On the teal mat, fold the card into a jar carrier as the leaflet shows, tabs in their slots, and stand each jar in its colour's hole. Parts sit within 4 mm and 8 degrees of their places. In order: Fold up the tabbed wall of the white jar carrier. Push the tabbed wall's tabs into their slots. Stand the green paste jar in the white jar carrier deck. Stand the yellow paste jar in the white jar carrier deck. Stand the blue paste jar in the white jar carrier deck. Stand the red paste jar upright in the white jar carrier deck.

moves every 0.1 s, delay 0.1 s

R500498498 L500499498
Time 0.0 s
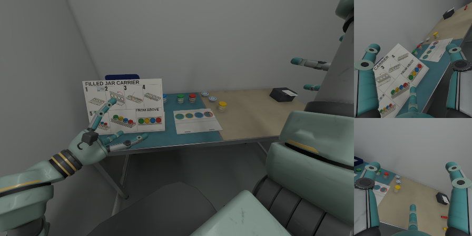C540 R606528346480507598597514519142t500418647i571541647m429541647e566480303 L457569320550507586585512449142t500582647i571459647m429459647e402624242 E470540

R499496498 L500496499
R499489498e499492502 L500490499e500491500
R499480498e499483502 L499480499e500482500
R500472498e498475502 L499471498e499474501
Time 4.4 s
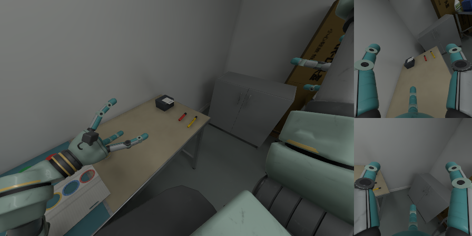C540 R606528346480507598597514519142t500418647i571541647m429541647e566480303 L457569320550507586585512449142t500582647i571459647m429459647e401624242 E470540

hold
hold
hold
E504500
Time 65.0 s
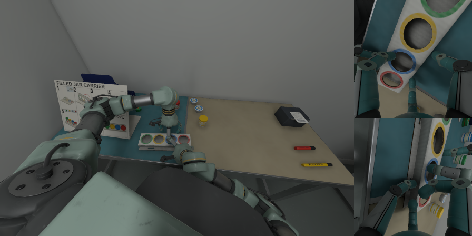C546 R500642327475572565535445576010t500501647i517510608m484509608e571628260 L490637346500599486414507551084t500553647i543475647m460475646e422583337 E526546

Li498495500m502501500
R500499497t500502499 Li499494500m501500500
Li501495500m500499500
Li502495500m500499501
Rt500502499 L501502496m499498501
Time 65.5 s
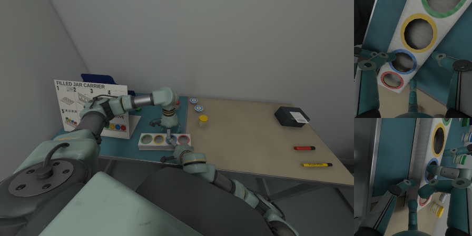C546 R500642327475572565535445575009t500500647i517510608m484509608e571628259 L490637346500599486414507551084t500553647i541474646m458476646e422583336 E526546

Li503495501m499498501
Li504495501m499498500
R501498498 L501501497i506495501m498498500
R501495493 L501498500i507495501m498498500
R503490486 L501496503i508495501m498498500
R507478482 L502495508i507496500
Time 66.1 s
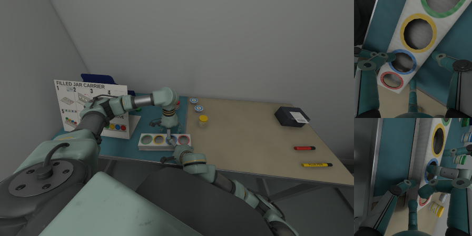C546 R500642326475572565535445575009t500500646i517510608m484509608e571629259 L490637346500599486414507551086t500553647i542473646m456474647e422583337 E526546

R515468482501501500500t500500501e504498501 L502496512i502501500m499500500
R528463486501504501500t500499501e511496501 L501501514i499503500
R540467489501508502500e519497497 L500505513i497504500
R551476494501511504500t500499500 L498508509
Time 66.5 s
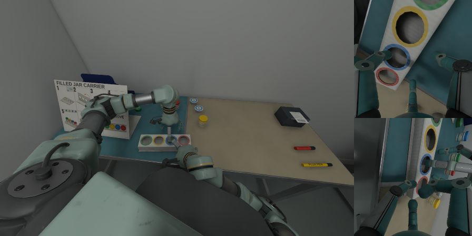C546 R505632320475571566536444574010t500501647i517510608m484509608e572629258 L490637350500599486414507551092t500553647i549471647m454473647e424582337 E526546

R557485498502514505500 L497509505
R560492504502515505500 L495506502
R560495508502516505500 L492503500
R562496510503516505500 L490500500
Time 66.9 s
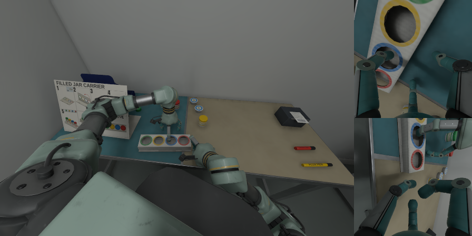C546 R521626320481569569548445568009t500500647i517510608m484509608e583629252 L489640352499599486414507551090t500553647i546473647m454473647e423584336 E526546

R564495509503516505500e539491477 L488499499
R565494506503516505500e540489476 L486498499
R566492503502515505500 L483498499
R566491500502515505500 L481499499
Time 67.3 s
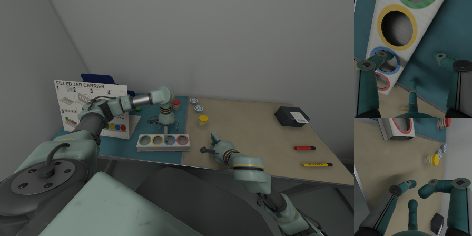C546 R546625324492566574566448554009t500500647i517510608m484509608e596626245 L485640353500599487414507551090t500553647i546473647m454473647e420584335 E526546

R566490497503516505500 L480499499
R565489493503516505500 L481499499
R564487490503516504500 L483498500i500500499
R562486488502516504500 L486498500
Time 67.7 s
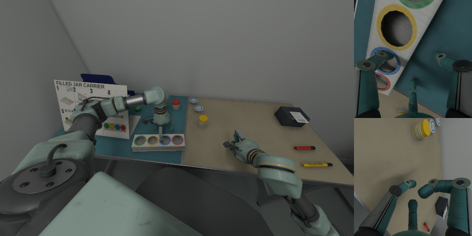C546 R570622324502564577578451539009t500500647i517510608m484509608e608622234 L478641353500599486414507551090t500553647i546473647m454473647e414583333 E526546

R560485486502516505500 L490498499
R557485484502515505500 L494499499
R554485484502515505500 Le500505498
R550488488502514504500
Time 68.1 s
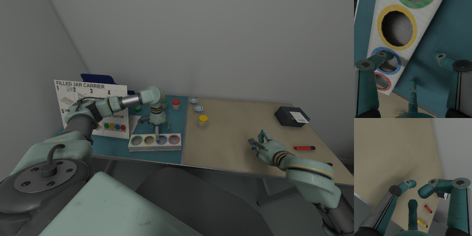C546 R591617320513563577587455522009t500500647i517510608m484509608e617616224 L474640353500599487414507551090t500553647i546473646m454473647e410582331 E526546

R545490494502512504500
R538493497502510503500
R531494498502508502500
R519496498501505501500
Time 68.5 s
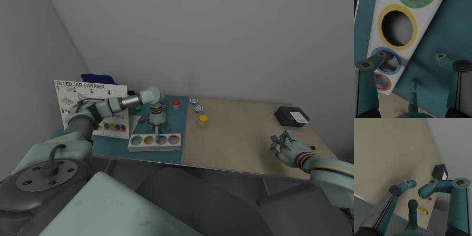C546 R608613317521562576591459508009t500500647i517510608m484509608e622612217 L474641353500599486414507551090t500553647i546473646m454473647e410584331 E526546

hold
R502498499
hold
hold
hold
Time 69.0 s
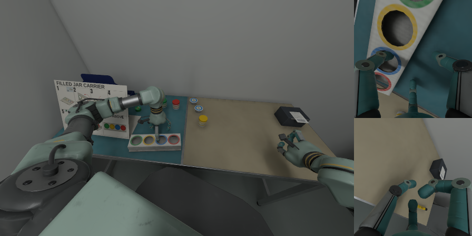C546 R613613317524561575592460503009t500500647i517510608m484509608e623611216 L474641353499599486414506551090t500553647i546473646m454473647e410584331 E526546

hold
R499499499 L500498498
L500497498
hold
R499499499
hold
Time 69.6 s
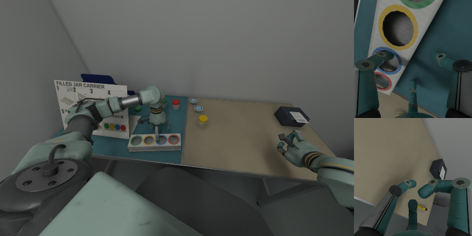C546 R613613317524561575592460503009t500500647i517510608m484509608e623611216 L474640353499599486414506551090t500553647i546473646m454473647e410583331 E526546

hold
L502489499
L505478499500499499500
L507464499500497498500
L507456499498493497500
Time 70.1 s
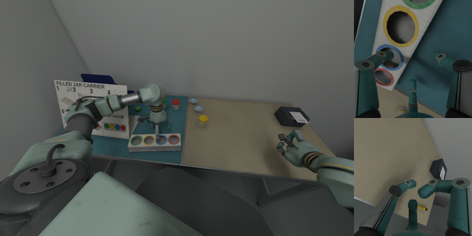C546 R613613317524561575592460503009t500500647i517510608m484509608e623611216 L475636353500599486414507550090t500553647i546473646m454473647e410582332 E526546

L505455498495483493500
L502459497492473489500
L500464496490466485500
L499466496489464484500
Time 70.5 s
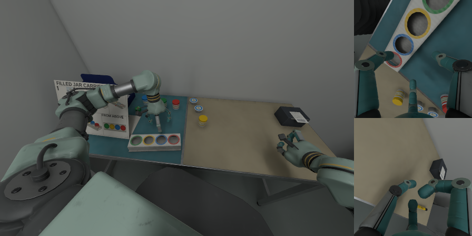C546 R613613317524561575592460503009t500500647i517510608m484509608e623611216 L476623353510598483407515534090t500553647i546473646m454473647e407573332 E526546

L498468496489463483500
L498468496489463483500
L499468495490463484500
L499468495490463484500
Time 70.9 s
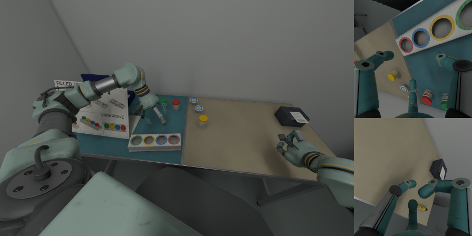C546 R613613317524561575592460503009t500500647i517510608m484509608e623611216 L477610351541590482409538482090t500553647i546473646m454473647e396569325 E526546

L500469494489463484500
L499469494489463483500
L500469494489463483500
L500468494490463483500
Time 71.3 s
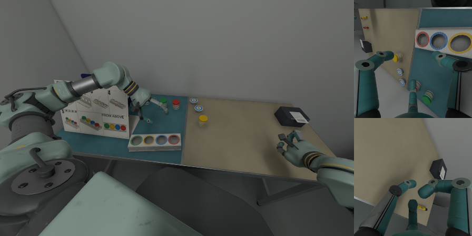C546 R613613317524561575592460503009t500500647i517510608m484509608e623611216 L478599350563578495436548440090t500553647i546473646m454473647e385563315 E526546

R500499499 L501469494490464484500
L501470493490465484500
L501473494491469485500
L501476494492473487500
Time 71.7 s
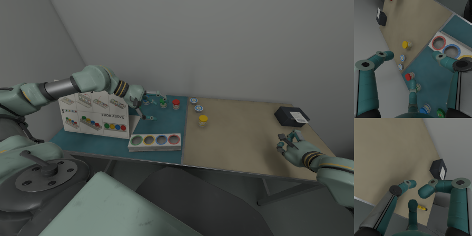C546 R613613317524561575592460503009t500500647i517510608m484509608e623611216 L478588349574565518478547415090t500553647i546473646m454473647e376556304 E526546

L501480495494478490500
L501484496495483492500
L501490497497490495500
hold
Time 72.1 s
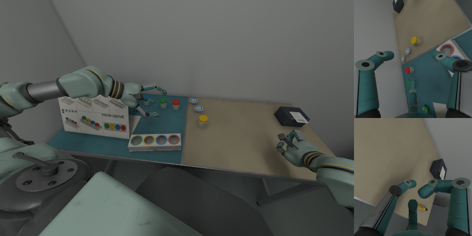C546 R613613317524561575592460503009t500500647i517510608m484509608e623611217 L479582348575558532507542409090t500553647i546473646m454473647e372551298 E526546

hold
hold
hold
B500502506
B500505516
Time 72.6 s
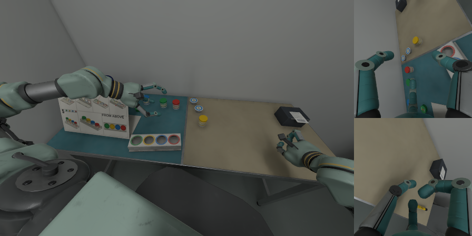C546 R613613317524561575592460503009t500500647i517510608m484509608e623611217 L479581348575557533509541409090t500553647i546473646m454473647e372550297 E526546

B500508528
B499512540
B499515550
B499517559
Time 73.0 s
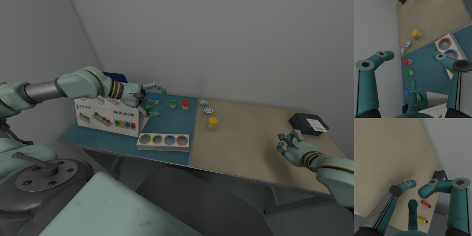C546 R613613317524561575592460503009t500500647i517510608m484509608e623611214 L478581348575558533509541409090t500553647i546473646m454473647e373550299 E526546

B499519566
B499521572
B498523576
B498523579
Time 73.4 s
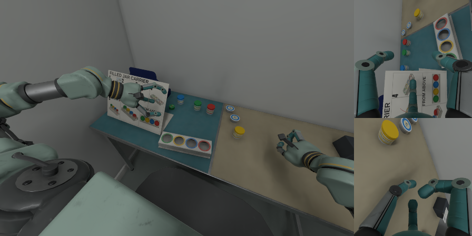C546 R613613317524561575592460503009t500500647i517510608m484509608e624611212 L479581348575557533509541409090t500553647i546473646m454473647e375550300 E526546

B498523580
B498523578
B498522574
B499520569
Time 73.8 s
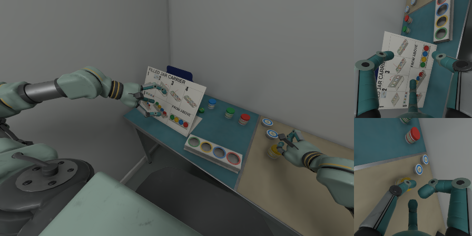C546 R613613317524561575592460503009t500500647i517510608m484509608e624611212 L479581348575557533509541409090t500553647i546473646m454473647e375550299 E526546

B499518563
B499516555
B499513545
B500510534
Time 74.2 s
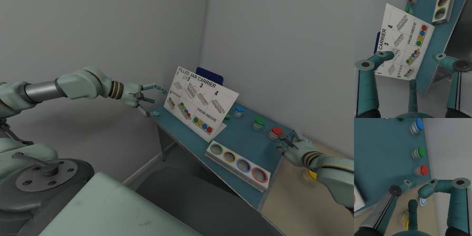C546 R613613317524562575592460503009t500500647i517510608m484509608e623611216 L479581348575557533509541409090t500553647i546473646m454473647e372550297 E526546

B500507522
B500503510
hold
hold
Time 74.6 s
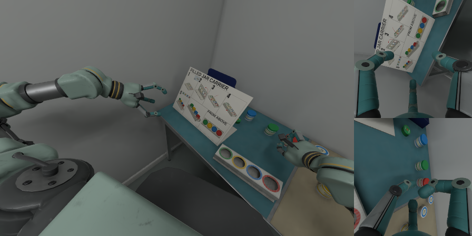C546 R614613317524561575592460503009t500500647i517510608m484509608e624611216 L479581348575557533509541409090t500553647i546473646m454473647e373551297 E526546

hold
hold
hold
E495500
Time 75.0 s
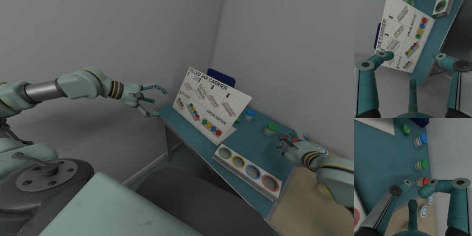C546 R613613317524561575592460503009t500500647i517510608m484509608e623611217 L479581348575557533509541409090t500553647i546473646m454473647e372550297 E526546

E475500
E444500
E409500
E382500
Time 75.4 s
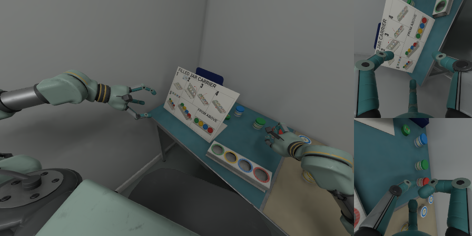C546 R605613327517561577591460511009t500500647i517510608m484509608e624611227 L468581346572557540517541410090t500553647i546473646m454473647e366550286 E521546

E369500
E372500
R501499499 E391500
E423500
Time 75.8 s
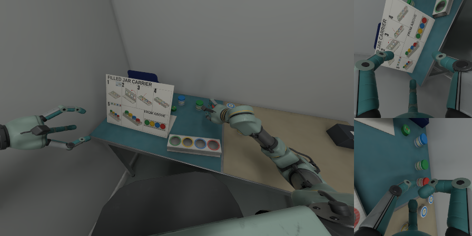C546 R534613368472561574570460560009t500500647i517510608m484509608e604611295 L409581309538557573564541434090t500553647i546473646m454473647e357550202 E488546

hold
hold
hold
hold
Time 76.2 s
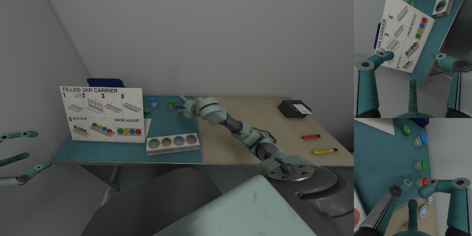C546 R505613372458561567556460572009t500500647i517510608m484509608e589611315 L395581289523557579575541448090t500553647i546473646m454473647e365550174 E476546

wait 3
Rt500496502i501500504m499501504
Rt500476507i508504521m492505521
Rt500450508i529516537m471517537
Rt500433499i543525532m457525532
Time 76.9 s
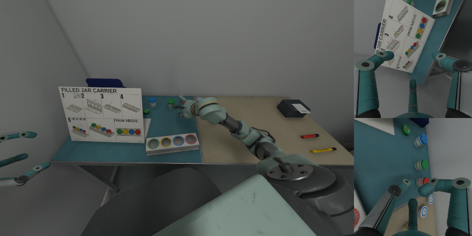C546 R505613372458561567556460572017t500492650i519511616m482510616e588611315 L395581289522557579576541449090t500553647i546473646m454473647e365550174 E476546

Rt500443492i544526515m456526515
Rt500467492m472516502
Rm487508498
Ri504502499
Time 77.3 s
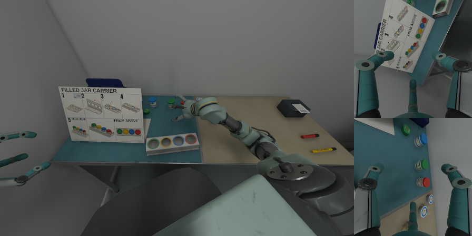C546 R505613372458561567556460572131t500425649i564537648m437537648e588611315 L395581289522557579576541449090t500553647i546473646m454473647e365550174 E476546

hold
R503499504500499500500t500509500i493496500m507496500
R508500512501498501500t500512500i489494500m510494500
R514500523501496501500t500511499i490494500m510494500
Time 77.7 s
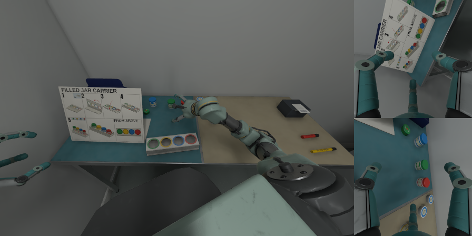C546 R505613373457561566556460573136t500424648i566538647m434538647e589611315 L395581289522557579576541449090t500553647i546473646m454473647e365550174 E476546

R520501534501493501500t500508499i491495499m509494499
R525501544502491502500t500506500i490494500m510494500
R529502552503490502500t500505500i490494500m510494500
R530504553503490503500t500505500i489494500m511494500
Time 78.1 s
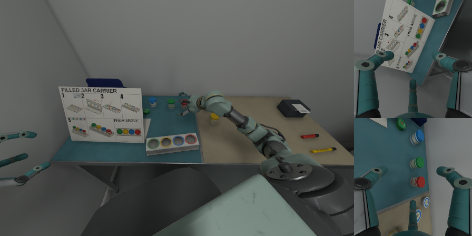C546 R510614383452560564551460576112t500434647i555532647m445532646e595607314 L395581289522557579576541449090t500553647i546473646m454473647e365550174 E476546

R529505549503491502500t500507500i496498500m504498500
R524506540503493502500t500508500i496498500m504498500
R518507529502495501500t500509500
R511506518501496501500t500499500i496497500m504497500
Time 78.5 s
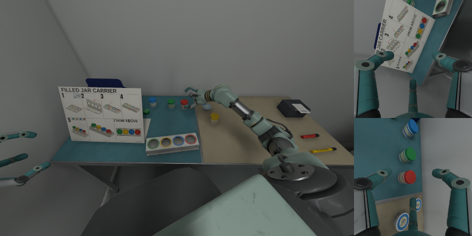C546 R519616401444557560543459580094t500442647i546527647m453527647e598601315 L395581289522557579575541449090t500553647i546473646m454473647e365550174 E476546

Rt500506500i485491498m515491498
R502500502t500503500i499500500m501500500
hold
Ri507504501
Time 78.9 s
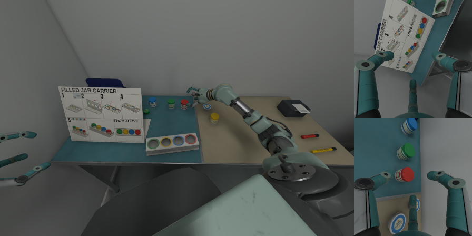C546 R522618406441556558541459581078t500449647i539523646m461523646e598601316 L395581289522557579575541449090t500553647i546473646m454473647e365550174 E476546

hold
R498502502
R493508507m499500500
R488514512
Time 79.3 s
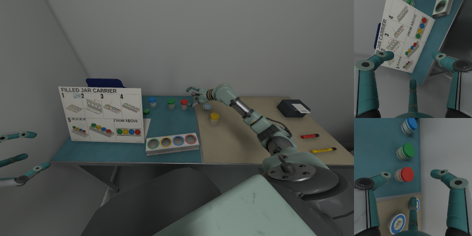C546 R522618406441556558541459581085t500449647i544525647m457526647e598601316 L395581289522557579575541449090t500553647i546473646m454473647e365550174 E476546

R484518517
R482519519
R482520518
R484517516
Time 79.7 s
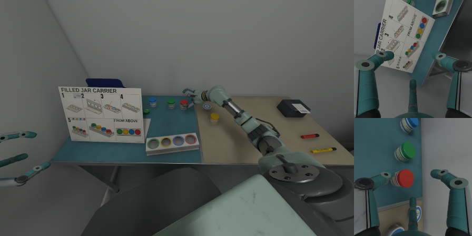C546 R516625412441556558541459582085t500449647i544525647m456525647e590604319 L395581289522557579576541449090t500553647i546473646m454473647e365550174 E476546

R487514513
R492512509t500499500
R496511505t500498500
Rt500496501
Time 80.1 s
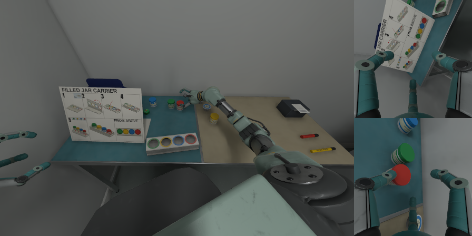C546 R511627417440555558541460582083t500452646i544525647m456525647e582606324 L395581289522557579576541449090t500553647i546473646m454473647e365551175 E476546

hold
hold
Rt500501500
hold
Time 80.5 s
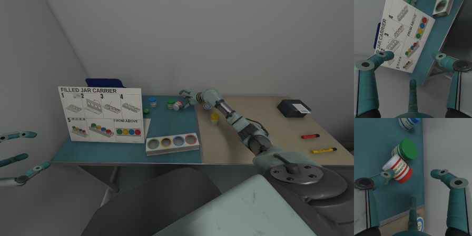C546 R511630417441556558541459582086t500448647i544525647m456525647e581607322 L395581289522558579576541449090t500553647i546473646m454473647e365550173 E476546

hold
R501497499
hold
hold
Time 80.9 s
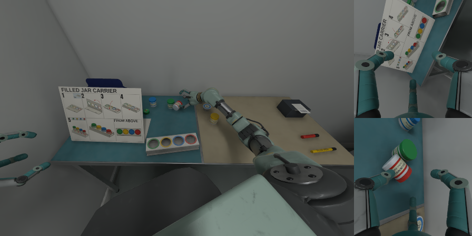C546 R511630417441556558541459581085t500449647i544525647m456525647e582607322 L395581289522557579575541449090t500553647i546473646m454473647e365550174 E476546

hold
R503488497
R503480496500499500500
R499474495501495500500
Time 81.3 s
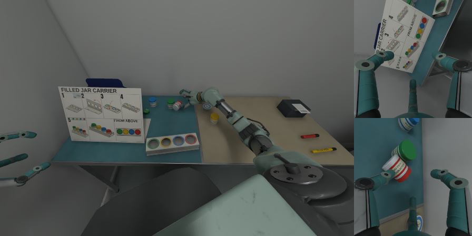C546 R512628416441556558541459581085t500449647i544525647m456525647e582606322 L395581289522557579576541449090t500553647i546473646m454473647e365550174 E476546

R493476494500489500500
R487481493500484500500
R484485494500482500500
R483489493500481500500
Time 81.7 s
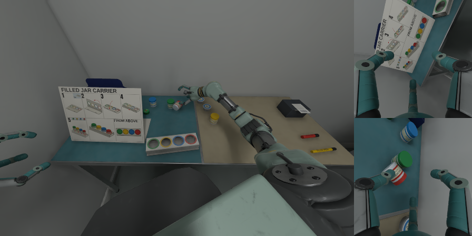C546 R509620414434556550530458586085t500449647i544525647m456525647e583602325 L395581289522557579575541449090t500553647i546473646m454473647e365550174 E476546

R483491494500482500500
R486492494500485500500
R489493495500488500500
hold
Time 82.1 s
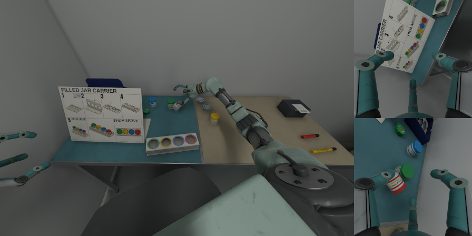C546 R503618412425556535511458590085t500449647i544525647m456525647e579599329 L395581289522557579576541449090t500553647i546473646m454473647e366550174 E476546

R498497498
hold
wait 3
R500500500
hold
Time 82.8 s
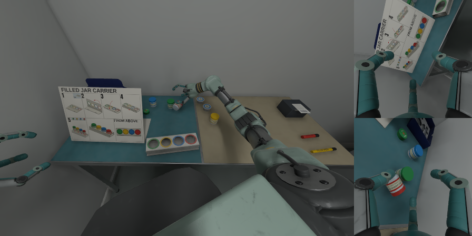C546 R502617412424556532508458591085t500449647i544525647m456525647e577598330 L395581289522557579576541449090t500553647i546473646m454473647e366550174 E476546

R500500500
hold
hold
R494504502
R488510505
